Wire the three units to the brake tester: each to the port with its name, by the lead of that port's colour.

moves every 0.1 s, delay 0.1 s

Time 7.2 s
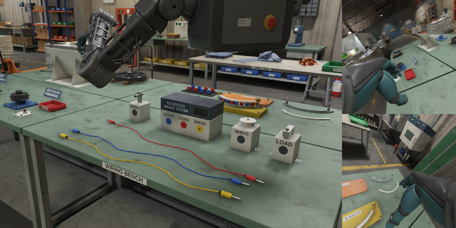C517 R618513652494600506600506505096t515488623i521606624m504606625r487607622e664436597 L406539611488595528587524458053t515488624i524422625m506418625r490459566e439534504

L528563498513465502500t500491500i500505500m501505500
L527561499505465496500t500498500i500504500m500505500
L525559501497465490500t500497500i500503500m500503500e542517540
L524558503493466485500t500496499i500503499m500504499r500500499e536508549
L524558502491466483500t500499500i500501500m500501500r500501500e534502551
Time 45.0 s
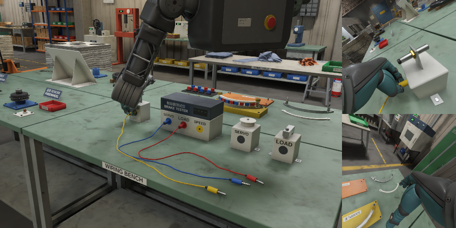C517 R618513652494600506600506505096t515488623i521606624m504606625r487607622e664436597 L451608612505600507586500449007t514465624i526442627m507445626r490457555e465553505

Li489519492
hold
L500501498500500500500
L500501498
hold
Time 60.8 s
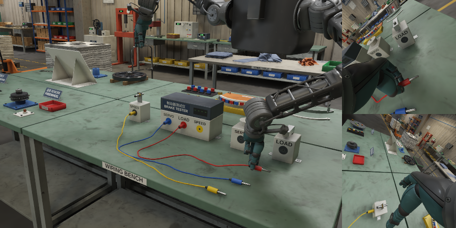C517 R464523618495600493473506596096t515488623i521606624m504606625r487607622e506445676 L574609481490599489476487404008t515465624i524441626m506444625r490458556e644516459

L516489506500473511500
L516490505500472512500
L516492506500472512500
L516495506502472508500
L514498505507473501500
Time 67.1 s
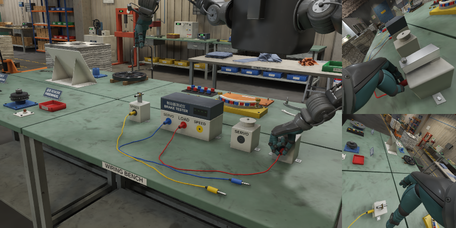C517 R464523619495600493473506596096t515488623i521606624m504606625r487607622e506445676 L605608506504600507587500450007t516464625i525441626m506444626r490457556e685499469

Lt501486494i498505497m499503496r500502504
L498500496t499506499i500493499m499490499r500502507
L497498495499501501500t499513500i500489500m499486500r500501507
L495490493497507504500t498515500i500489499m499486500r500501506
L493484492494514506500t499510501i499493500m500493500r500501504
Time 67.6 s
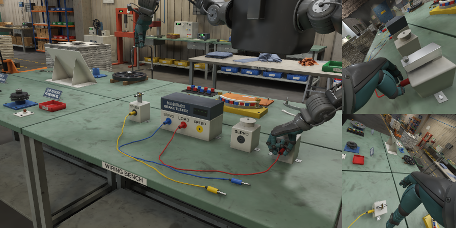C517 R464523618495600493473506596096t515488623i521606624m504606625r487607622e506445676 L605608504503600506586500449024t515472624i524433626m506433625r490459563e685499469

L484483487489523508500t500503500i500498500
L473488483485529509500
L465492479483532510500i500501500
L463496478483532510500e476513487
L463498477482532509500e473514487
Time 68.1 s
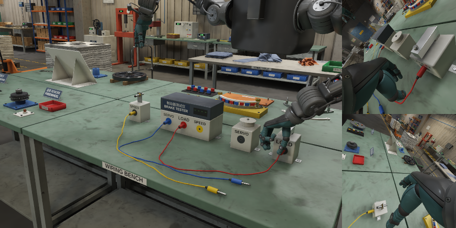C517 R464523618495600493473506596096t515488623i521606624m504606625r487607622e506445676 L593601496486598486556496417034t515478624i524429625m506429625r490460566e683500468

L462500477482532508500e470515487
L461505477486533502500
L458509474488534496500
L455512472490534492500
L456514474490534490500
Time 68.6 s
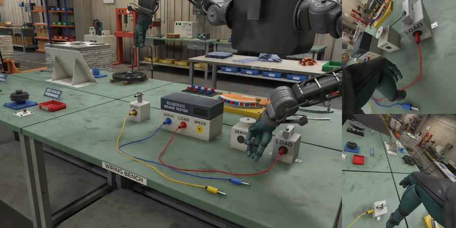C517 R464523618495600493473506596096t515488623i521606624m504606625r487607622e506446676 L572603483469592476502476403034t515478624i524429625m506429625r490460566e664509461

L462514478492530490500
L469511482493525491500
L480508487495516494500
L488505492496510497500
hold
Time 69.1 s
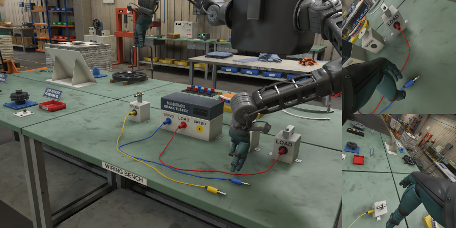C517 R464523618495600493473506596096t515488623i521606624m504606625r487607622e506446676 L556609474473594479458468415034t515478624i524429625m506429625r490460566e636517459

L499501499
L500500500500500500500
hold
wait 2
L500502499503500495500t500496500i500504500m500505500
L499505499505499491500
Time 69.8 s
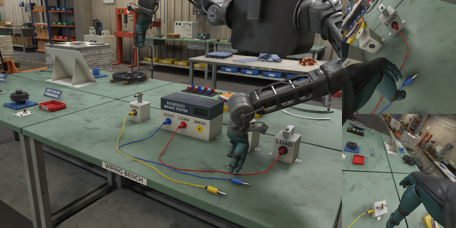C517 R464523618495600493473506596096t515488623i521606624m504606625r487607622e506446676 L556609473473594479456468416034t515478624i524429625m506429625r490460566e634517460

L497506499507499488500t500496500e474504505
L498506500508499487500t500493499i499504499m500503499r500500499
L499506499509499486500t500499500i500501500m500501500r501500500
L498507500509499486500t500494498i500504499m500504499r500500499
L498508500508499488500t500502501i500499501m500499501r500500501
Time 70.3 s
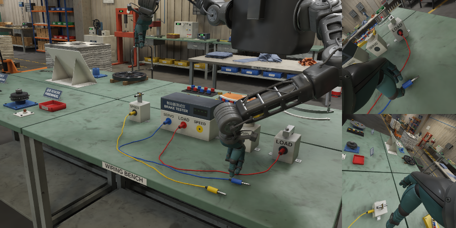C517 R464523618495600493473506596096t515488623i521606624m504606625r487607622e506445676 L556613473494599492452490413022t515471624i523434625m506434625r491460566e622520462

L498510500506499491500
L500512500503499494500
L501513500i500499500
L500510500
L500507499
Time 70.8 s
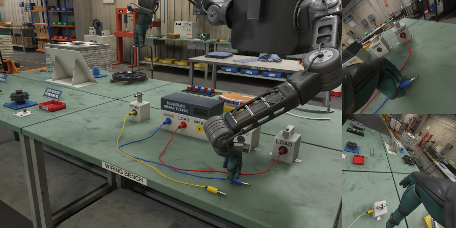C517 R464523618495600493473506596096t515488623i521606624m504606625r487607622e506445676 L556618474506600499453502412024t515473625i523434626m506434625r490460567e612525468

hold
hold
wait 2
L500501501t500494500i500506500m500505500
L500502500
Lt500494500i500506500m500505500
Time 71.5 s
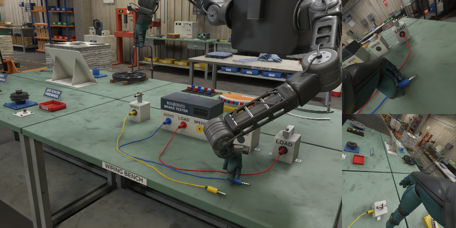C517 R464523618495600493473506596096t515488623i521606624m504606625r487607622e506446676 L556619474506600499453502412020t515471625i523436626m507436625r490460567e611526469

Lt500494500i500506500m500505500
Lt500494500i500506500m500505500
Lt500499499i500501499m500505500
Lm500505500
Lt500496499i500502499m500501500
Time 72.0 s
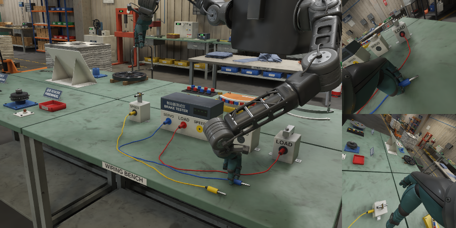C517 R464523618495600493473506596096t515488623i521606624m504606625r487607622e506446676 L555619473506600498453501412012t515468625i524440626m507443626r490460567e611526469

L501502501t501486497i499508499m500502499r500500499
Lt501478493i498511497m499505497r500500497
Lt502474490i497514495m499509495
Lt502475491m499510495r500500497
Lr500500497
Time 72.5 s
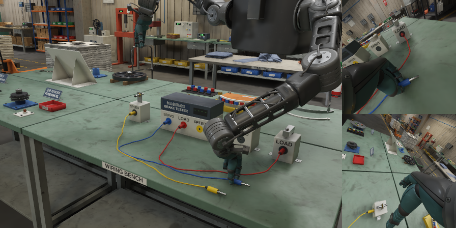C517 R464523618495600493473506596096t515488623i521606624m504606625r487607622e506446676 L556619473506600499453501412008t515466625i524441626m506443625r490460564e611526469

Lr500500497
Lr500500497
L501500501500499501500
L501498501500497502500r500499497
L501494501499493504500
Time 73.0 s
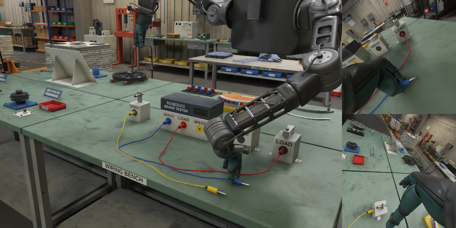C517 R464523618495600493473506596096t515488623i521606624m504606625r487607622e506446676 L556619474505600498454501411008t514466625i523441626m506444625r490460560e611526469

L501487500498489506500
L502482503497484509500r500499498e537487483
L503480509498478512500e547485483
L504481517499475514500
L505483523500474516500r499499499
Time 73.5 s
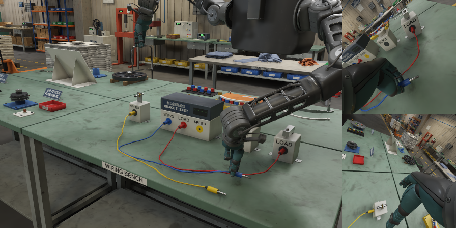C517 R464523618495600493473506596096t515488623i521606624m504606625r487607622e506445676 L556612476492599494479492402008t514465625i523441626m506444625r490458556e626521462

L505486527501474516500
L505487528502474516500
L505489529501474516500
L504491529501474517500
L503494529503475511500
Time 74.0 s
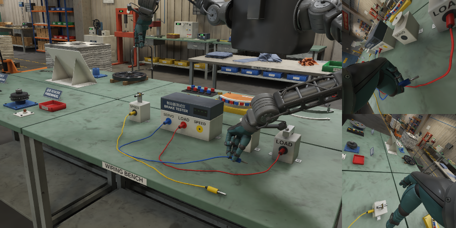C517 R464523618496600493473506596096t515488623i521606624m504606625r487607622e506445676 L558605489470594485527493404008t514465625i523441626m506443625r489457556e652517460

L502497528508476501500
L499499526511476492500
L499503525513476488500
L499505525514476487500
L500508525514476487500
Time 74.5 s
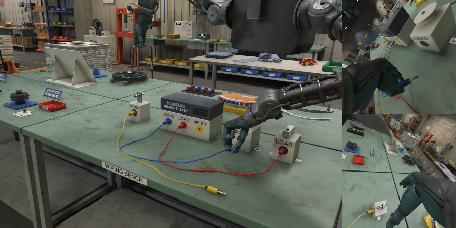C517 R464523618495600493473506596096t515488623i521606624m504606625r487607622e506445676 L559604502482597487564502423008t514465625i523441626m506443625r489457556e658518462

L500507523513477488500e492513504
L500507519510481490500
L501505513508486492500
L501503509505491495500
L500501505503495497500
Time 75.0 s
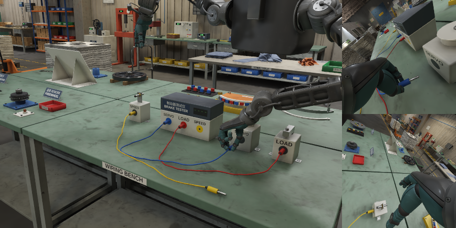C517 R464523618495600493473506596096t515488623i521606624m504606625r487607622e506445676 L560608512501600503585500448008t514465625i523441626m506443625r489457556e655525464

hold
hold
hold
L503500504
L505501509501499500500
L508501513501499499500
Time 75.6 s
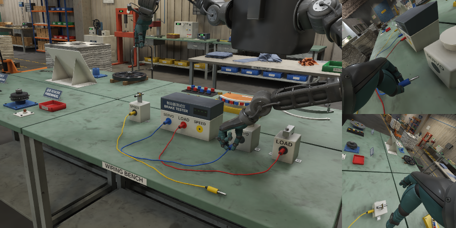C517 R464523618495600493473506596096t515488623i521606624m504606625r487607622e506445676 L560608514503600504587500450008t514465625i523441626m506443625r489457556e654526465

L509500515501499499500
L509500515501499499500
L509501515
L508501512501500499500
L507500511
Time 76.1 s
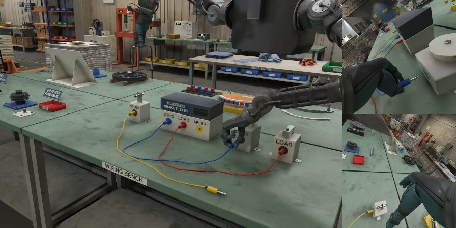C517 R464523618495600493473506596096t515488623i521606624m504606625r487607622e506445676 L564608521504600506588499452008t514465625i523441626m506443625r489457556e657527466

L507500510
L507500510
L507500510
L507500510
L507500510
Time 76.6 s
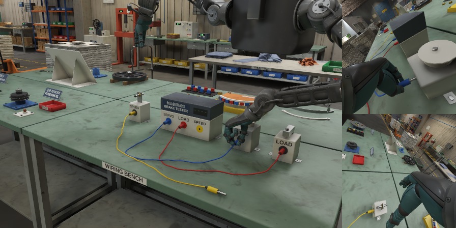C517 R464523618495600493473506596096t515488623i521606624m504606625r487607622e506445676 L568608526505600507587499452008t514465625i523441626m506443625r489457556e659529467

L508500512
L508501511
L505501507
hold
hold
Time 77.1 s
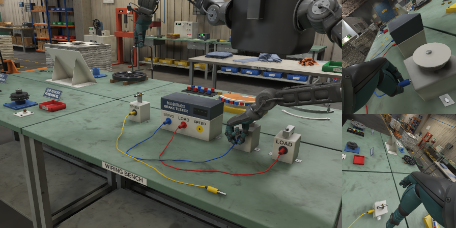C517 R463523618495600493473506596096t515488623i521606624m504606625r487607622e506445676 L569608528504600506588499452008t513465625i523441626m506443625r489457556e660529468

L507502508t505471488i498516494m499512494
L510502510t508458477i496523489m499519489r501500501
L512503512t509453471i495527487m499522487
L512503513t510453471
L514504516t510453471m499523486
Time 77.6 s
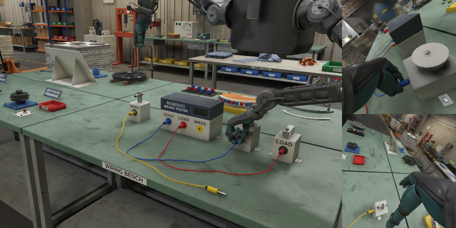C517 R463523618495600493473506596096t515488623i521606624m504606625r487607622e506445676 L570608529503600505588500452007t512464624i524441626m505443625r490457556e661530469

L515504517r500500499
L512503514
L510503511
L511503512
L511502513
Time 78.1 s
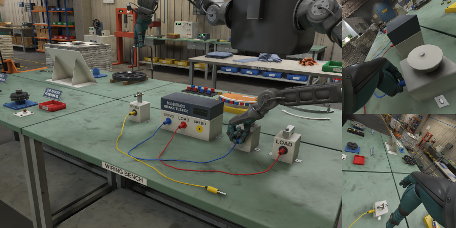C517 R463523618495600493473506596096t515488623i521606624m504606625r487607622e506445676 L571608531503600505588500452007t512463624i524441626m506443625r490457556e662530470

hold
hold
L507502509t509455473m499523487
L503502505t509458477i495525489m499521488
L501501501t508461479i495524490m499520489
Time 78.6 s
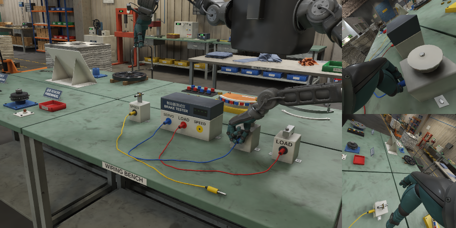C517 R463523618495600493473506596096t515488623i521606624m504606625r487607622e506445676 L571608531503600505588500452007t512464624i524441626m505443625r490457556e662530470

L499501499t508462481i496523490m500519490
L498501497t507463482i496522491m500518491
L497500496t506464483
L496500495t507465483m502517491
Li491518492m505515492
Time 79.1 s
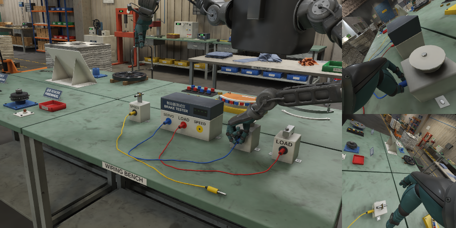C517 R464523619495600493473506596096t515488623i521606624m504606625r487607622e506445676 L570608530504600507588499452006t515466625i531444626m501446625r490457556e661530469

L500501497t504463483i489517493
hold
hold
L500501497t502467486i495516494m496512494r500500501
L499501496t500484494i498505497m497502498r500501504
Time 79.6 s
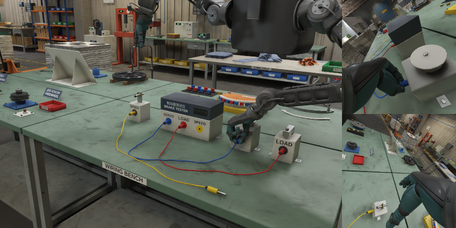C517 R464523619495600493473506596096t515488623i521606624m504606625r487607622e506445676 L570608530504600507587500451007t516466625i524442626m509445625r490457556e660530469

Lt499504498i500491499m499489500r500503507
L497499494499500501500t499512499i501486499m500485500r500501506
L495490492497504506500t499514500i500487499m500484501r500501506
L497481489494509512500i500493500m499492501r500500504
L502480477489515518500t500503500i500499500r500501503
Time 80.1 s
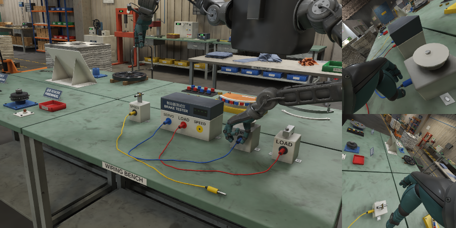C517 R464523618495600493473506596096t515488623i521606624m504606625r487607622e506445676 L569606527500600504586503448033t515477624i524428625m507429625r490459564e661528468

L507483464485519521500i500501500m500501500
L509487456484520520500
L508490455484519516500
L507493455484518510500
L506495454484518503500
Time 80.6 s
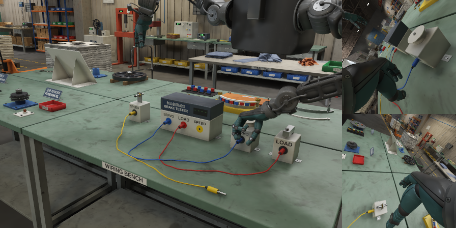C517 R464523618496600493473506596096t515488623i521606624m504606625r487607622e506445676 L571598508467593486563510423034t515478624i524429625m507429625r490460566e671512464

L505496459487515499500
L503497470490512498500
L503498484494507498500
L501499493
hold
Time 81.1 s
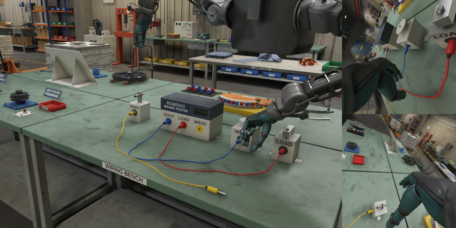C517 R464523618495600493473506596096t515488623i521606624m504606625r487607622e506445676 L573596492464590477546495411034t515478624i524429625m507429625r490460566e672503462

L500500500500501500500
hold
hold
B501501499
B508503489
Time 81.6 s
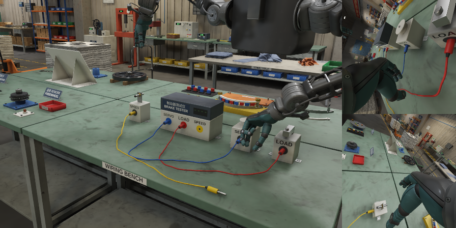C517 R464523618495600493473506596096t515488623i521606624m504606625r487607622e506445676 L573596492464590477545495411034t515478624i524429625m507429625r490460566e672503462

B522506471
B536509453
B543512444
B540514447
B528512461
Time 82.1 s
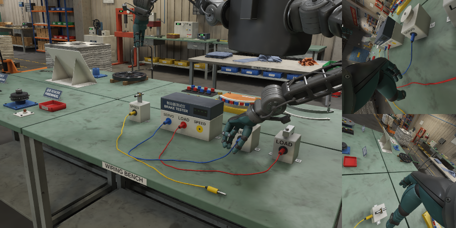C517 R460523625494600493485506599096t515488623i521606624m504606625r487607622e509446676 L552596485461590482533495406034t515478624i524429625m507429625r490460566e651503446

L502501501 B513506481
hold
hold
hold
hold
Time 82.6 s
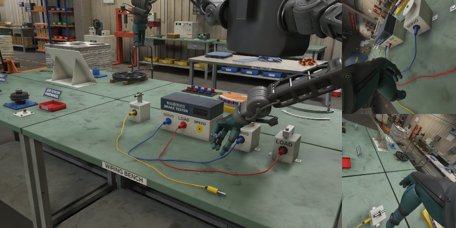C517 R460523627494600494491506599096t515488623i521606624m504606625r487607622e512445676 L544597483460590484528495404034t515478624i524429625m507429625r490460566e636503436

hold
hold
hold
L496502492497507496500
L493505483494515492500
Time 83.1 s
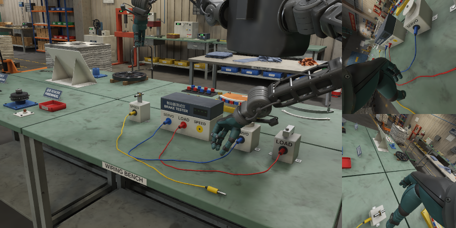C517 R460523627494600494491506599096t515488623i521606624m504606625r487607622e512445676 L544597483460590484528495404034t515478624i524429625m507429625r490460566e637503436

L487508474491524488500
L485512470490530486500
L484516468488534487500
L485519469486534490500
L489520474487530493500
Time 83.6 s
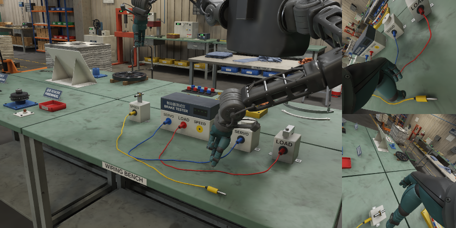C517 R460523627494600494491506599096t515488623i521606624m504606625r487607622e512445676 L538603469471594484478478405034t515478624i524429625m507429625r490460566e620507435

L492518479489525494500e468504503
L495513486492518496500
L496507491495511498500
L499503496
L500501498499501499500
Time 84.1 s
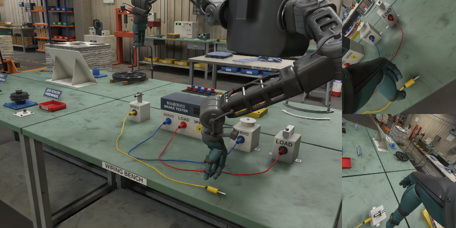C517 R460523627494600494491506599096t515488623i521606624m504606625r487607622e512446676 L535609461472594481447468422034t515478624i524429625m507429625r490460566e606510436

hold
hold
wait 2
L500500501
hold
hold
